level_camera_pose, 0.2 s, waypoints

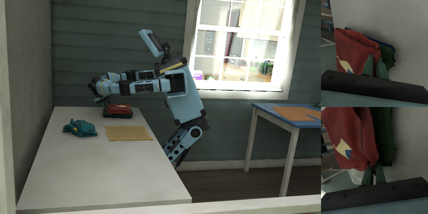R -386 642 2420, 51 86 -5, -86 50 -13, 8. L -370 642 2271, 49 86 14, -86 50 -9, 10. Base. Camera 1514, 2 26 97, 100 -8 0
R403660855551586495414550487008 L407660818549586514414550491010 B500500500

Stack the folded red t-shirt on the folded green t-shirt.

R401661854548588495413547487030 L405661817546588514412547491030
